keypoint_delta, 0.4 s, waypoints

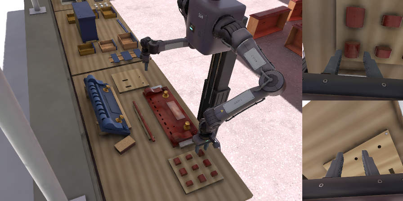R -24 1033 1475, 0 100 1, -7 1 -100, 37. L 283 1079 772, 0 100 1, -93 0 -38, 43. Base. Camera 1137, 1 68 73, 100 -1 0

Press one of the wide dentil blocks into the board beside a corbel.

R500500500500500500500500500 L503512500499500497499501496 B500500500
